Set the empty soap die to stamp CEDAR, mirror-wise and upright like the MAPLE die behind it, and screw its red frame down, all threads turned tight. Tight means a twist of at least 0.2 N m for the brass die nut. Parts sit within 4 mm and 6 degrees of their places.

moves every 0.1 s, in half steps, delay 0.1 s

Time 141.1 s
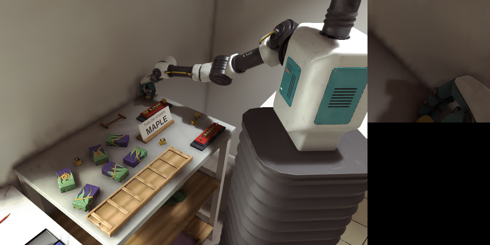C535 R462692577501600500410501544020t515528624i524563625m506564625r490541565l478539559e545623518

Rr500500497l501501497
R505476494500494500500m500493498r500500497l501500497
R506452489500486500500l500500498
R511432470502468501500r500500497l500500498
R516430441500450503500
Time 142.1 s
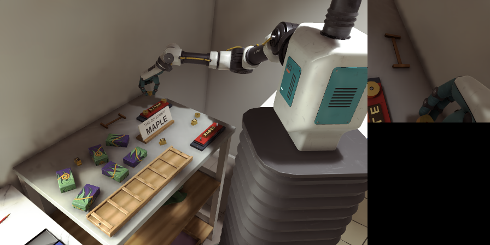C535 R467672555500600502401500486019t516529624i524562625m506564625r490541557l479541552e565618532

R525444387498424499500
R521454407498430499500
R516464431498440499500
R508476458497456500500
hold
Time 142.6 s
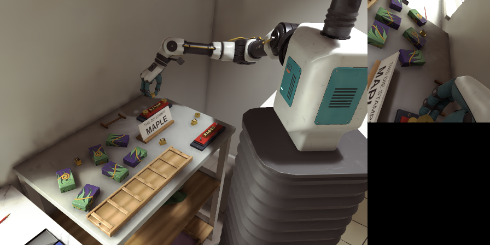C535 R472662534500600501424501435019t516529624i524562625m506564625r490542556l478541551e568611537

hold
hold
R502496497
hold
B499503496
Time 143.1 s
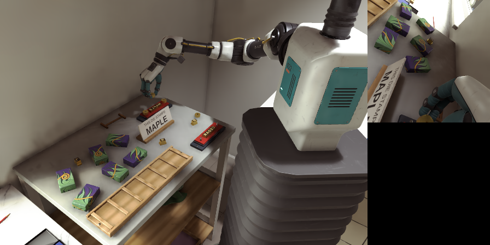C535 R472661532500600500427500431019t516529624i524562625m506564625r490542556l478541551e567611537

B498511486
B495523472
B493535457
B492546445
B491554435
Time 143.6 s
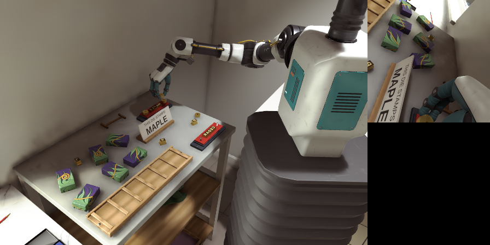C535 R485662533500600500422500438019t516529624i524562625m506564625r490542556l478541551e578611530

B491559429
B490561426
B491561425
B491558429
B492553434
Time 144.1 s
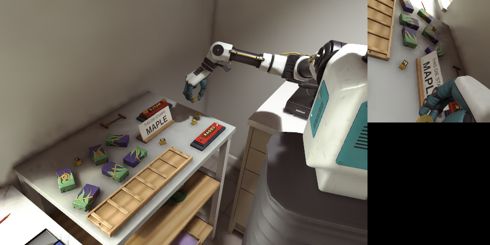C535 R523661524500600501408500460019t516529624i524562625m506564625r490542556l478541551e610611501

B492547443
B493537455
B495526468
Ri498491498m499492497r500501499l500501499 B497513483
hold
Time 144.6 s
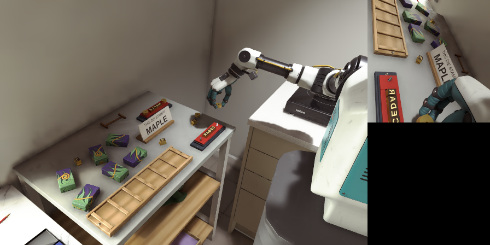C535 R545661514500600501403500476019t516529624i524562625m506564625r490542556l478541551e628611474

hold
hold
hold
hold
hold
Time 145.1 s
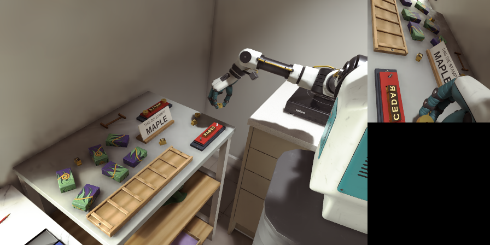C535 R545662516500600500403500476018t516529624i524562626m505563625r490543555l478542551e630611473

hold
hold
hold
hold
hold
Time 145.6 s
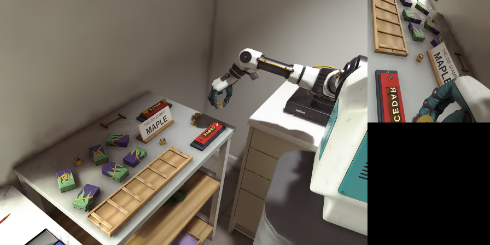C535 R545661515500600500403500476018t516529624i524562626m505563625r490543555l478542551e630611473

R501512498500482500500
R503532500501462498500
R503560502501444498500
R502572504501436498500
R499572502500442500500
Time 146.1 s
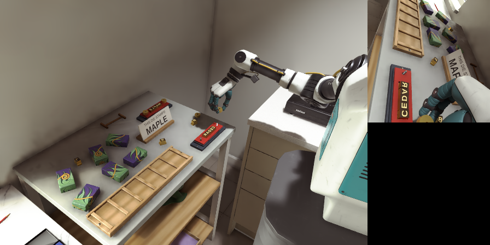C535 R546669516500600501412501452018t516529624i524562626m505563625r490543555l478542551e621617471

R498558499500454500500
R501534496501474498500t500515496i498491497m501493497
hold
R504498495503498500500
hold
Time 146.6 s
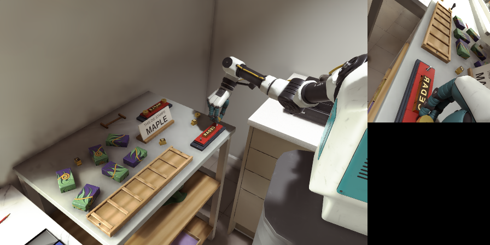C535 R546680516500600500428501431019t515529624i523562626m506563625r490543555l478542551e603621469

hold
hold
R500500497497502500500
R499504494
R499508494
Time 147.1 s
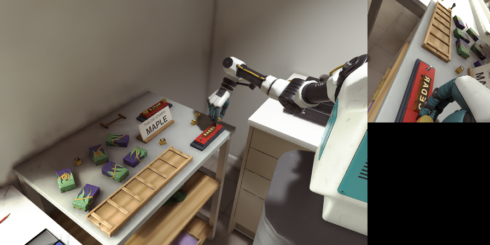C535 R546680516500600500427500431019t515529624i523562626m507563625r490543555l478542551e603621469

R501508496
R502506497
R501506496
R501508496
R501508496
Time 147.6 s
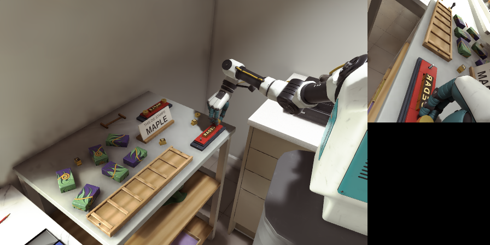C535 R546683516500600500427500431019t515529624i523562626m507563625r490543555l478542551e601622468

R501506498
R501504498
hold
R501496496
hold
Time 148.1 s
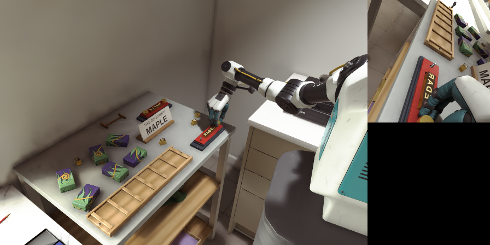C535 R546684516500600500427500431019t515529624i523562626m507563625r490543555l478542551e600622468

Rt502516495i499492497
hold
hold
hold
R501496498500522500500
R503496500500548500500
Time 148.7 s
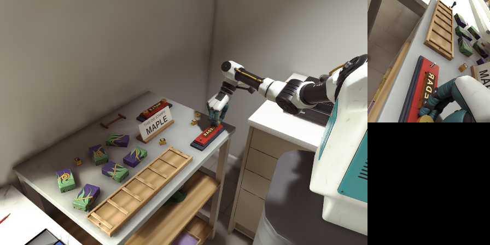C535 R546684516500600500427500432018t515529624i524561625m507563625r490543555l478542551e600622468

R504496498500574500500
R504496498500588500500
R502496497500594500500
R502496497500590500500
R502496497500588500500
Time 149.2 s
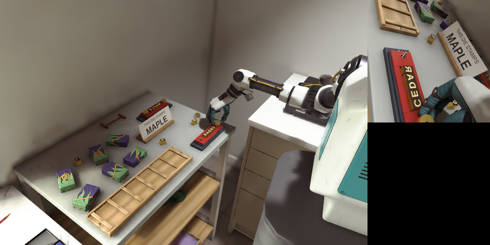C535 R546684516501600499401501488018t515530624i524562625m507564625r490543555l478542551e622625465

R502496497502586501500
R501496496502586501500
R502496497502586501500t503514496i498490497m499491496
R501496498500590500500
R501496498501600498500
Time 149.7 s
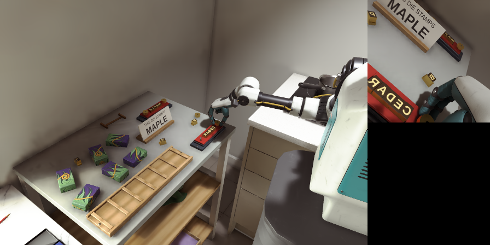C535 R546684516499600499416500554018t515530624i524563626m506564625r490543555l478542551e632629458

R501496498501612498500
R502496497501624498500
R502496497501632498500
R502496497500636497500
R502496497500638497500
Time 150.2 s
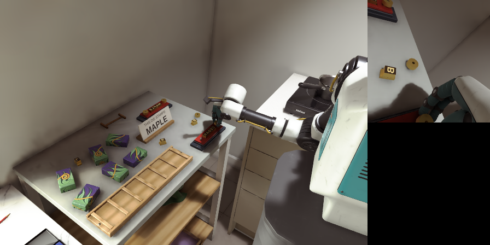C535 R546685516498600500494500600018t517530624i525563626m506563624r490543555l478542551e616644444

R502496497500636497500
R502496497500634497500t499513496m500494498
R502496497500630497500t498509498i498492498m500496499
R502496497501620498500
R502496494501606498500i498493498
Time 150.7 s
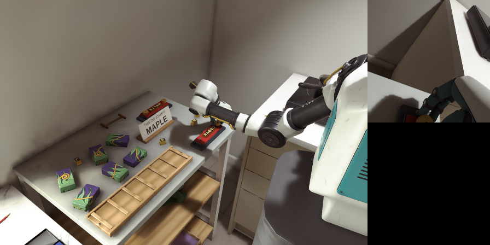C535 R545685516499600500586500551019t516529624i524562626m506563625r490543555l478542551e582639443

R502496494500590500500t500511497
R502496494500566500500t500512497
R502496494500536500500t500514496i498492497m500495498
Rt501516496i498491497m500494498
Rt501516495
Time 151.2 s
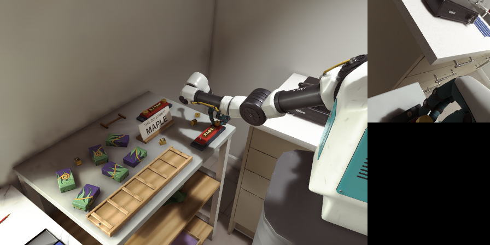C535 R546685516501600501600499497019t516529624i524562625m506563625r490543555l478542551e566623451

hold
Rt500514496i498492497m500495498
R502494494t500506499i499497499m500498499
R502490494499496502500t500499500i500501500m500501500
R502488494499476502500t500497500i500502500m500503500
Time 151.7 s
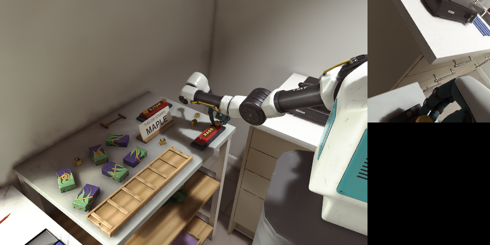C535 R546684516501600501600499497020t517528624i524563626m506563625r490543555l478542551e566623451

R502486497500450500500t499496500i500504500m500505500
R502492497500418500500
R501496498500398500500t499499500i500503500m500502500r500500501
R501498498500384500500i500502500m500501500r500499502l500499501
R501496498502378501500r500498506l500498503
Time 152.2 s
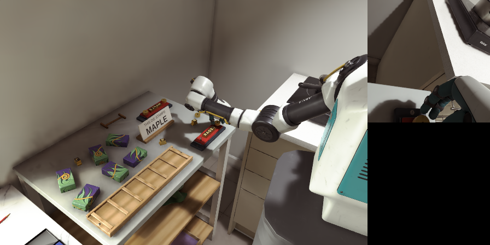C535 R546683516500600500587500550028t516524624i524568626m506568625r490542556l478542551e577635445

R502496497502376501500r500499504l501498505
R502496497500376500500r500499507l502497505
R501496498500376500500l501499505
R500496500500374500500r500500504l500500504
R500498497500374503500r500500502l500500502
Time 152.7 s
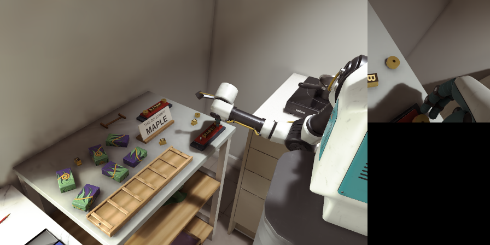C535 R546683516500600500504500600029t516525624i524569626m506568625r490540564l479539558e605645441

R500496497499376502500l500500501
R500496497499384502500
R498496499499394502500
R498496499499404502500
R500496500499410502500
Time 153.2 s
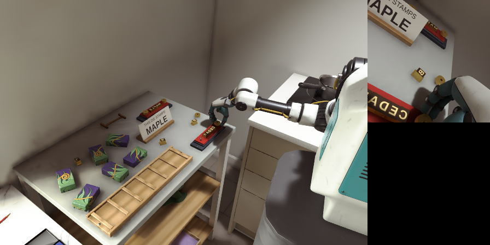C535 R546683516501600500421500562029t516525624i524569626m506569625r490540566l478539559e631634454

R500496503499414502500
R500496503499418502500
R499498502499416502500
R500498500500414500500
R498498499500414500500
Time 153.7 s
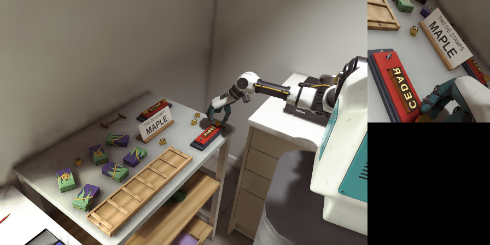C535 R546683516500600500400500497029t516525624i524569626m506569625r490540566l478539559e629624464

R498500499500422500500
R498502496499436502500
R499500494500462500500
R501498496
Ri500501500
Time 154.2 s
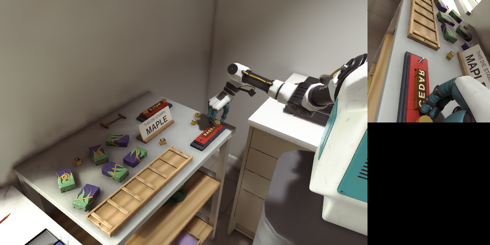C535 R545684516500600499414499449029t516525624i524568625m506569625r490540566l478539559e611624467

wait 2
Ri500501500
hold
R498498499
hold
Ri500502500
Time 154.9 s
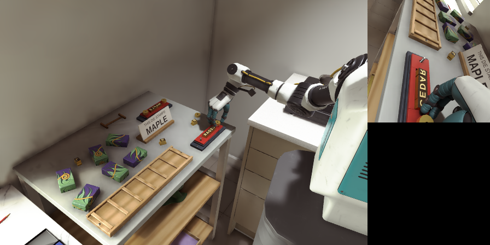C535 R546684516500600500414500449029t516525624i524568625m506569625r490540566l478539559e610624467

hold
hold
Rt499505500i500497500m500496500
hold
Rt500505500i500496500m500496500
Rt500500499i500496500m500496500
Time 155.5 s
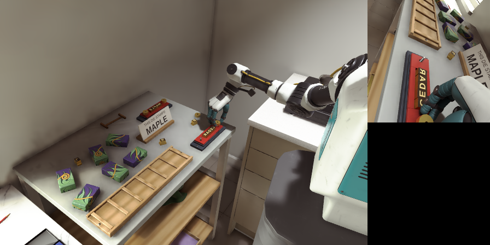C535 R546684516500600500414500449023t515528625i523566625m506565625r490540566l478539559e610624467

Ri500496500m500499500
Rt500505499i500499500
R501496498t501513497i500498499m500497498r500500498l501500498
Rt502516496i499496498m500494497r500500497
R500496497500502500500t502512497m500495498r500500497l501501497
R500496497500510500500r500500497
R500496497500522500500t501512497i499495499r500500497l501500498
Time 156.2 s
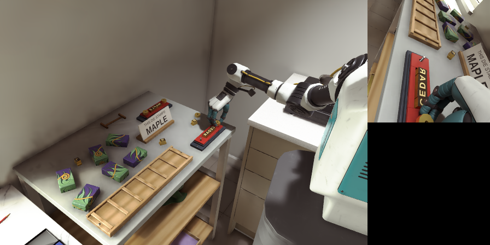C535 R546684516500600500414500449019t515530624i523565625m506564625r490540563l479539557e609624467

R501496498500544500500m500495498r500500497l500500498
R502496497500564500500i499494499r500500497l500500498
R502496497500578500500m499494498l500500498
R500496497500582500500t501512497r500501497l500501498
R500496497500582500500t502514496i499492497m500492497l500501498
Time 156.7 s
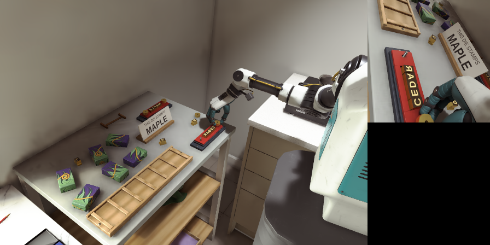C535 R546684516501600499401500485019t515531624i523565625m506564625r490540559l479540554e623624465

R500496497502584501500m500492497
R500496497502584501500t502515495r500501499l500501499
R500496497500588500500i499492498
R498496499500592500500r500501499
R498496499500600500500
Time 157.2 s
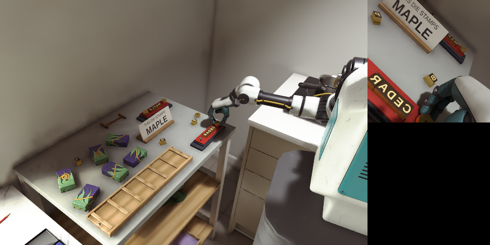C535 R546684516500600499413500550018t515531624i524565625m506564625r490542557l478541551e632630458

R498496499501610498500
R500496500501616498500
R500496500501622498500
R500496500501622498500
R500496500501622498500
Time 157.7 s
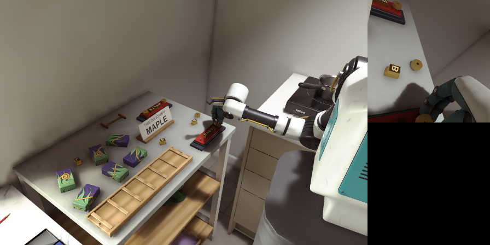C535 R546684516499600499484501599018t515530624i524564625m506563625r490542556l478542551e615644444

R500496500501622498500
R500496500501622498500
R501496498500622497500
R503496500500618497500
R503496500500612500500
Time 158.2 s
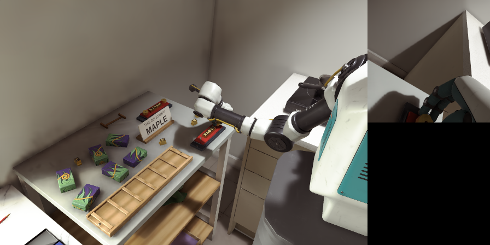C535 R545685516499600500574500567019t515530624i524564625m506563624r490542556l478542551e585641442

R503494500500596500500
R504494498500578500500
R504494498500550500500
hold
hold
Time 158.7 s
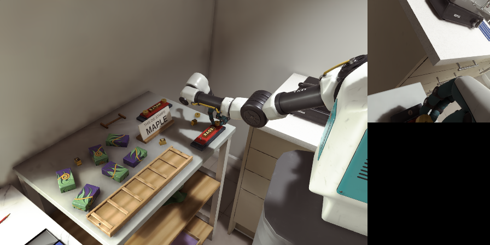C535 R545684516500600500600500501019t514530624i524564625m506563624r490542556l478542551e566623451

hold
R504492498500500500500t502510498i499496499m500496499r500501500
R502488497500496500500t500502500i500499500m500499500r500501500
R502486497500472500500t500498500i500502500m500502500r500499500
R502486497502444501500t500497500i500504500m500504500r500499500
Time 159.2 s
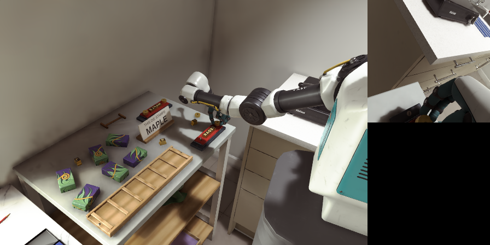C535 R545684516500600500600500500021t514528624i524564625m506563625r490543556l478542551e566623451

R502490497502414501500
R502496497500394500500i500502500m500502500
R501498496500382500500i500501500m500501500r500500503l500499501
R501498496500378500500t501499500m500501500r500499504l501498505
R501496498500376500500
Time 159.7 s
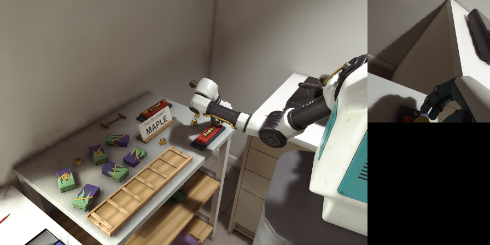C535 R546683516499600500572500569027t514526624i524568625m506567625r491541558l478541552e583639443

R501496498502376501500m500501500r500498503l500499503
R501496498502374501500r500498503l500500502
R500496497502374501500i500501500r500499503
R500496497500374500500l500500502
R500496497499378502500r500500502
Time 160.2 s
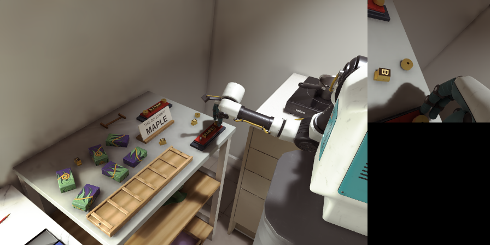C535 R546683516500600500479500598028t515525624i524569625m506568625r491539563l479540557e613644443

R498496499499386502500l500500502
R498496499499396502500r500501501
R497496500499404502500r499501502
R500498500499412502500
R499496502499416502500
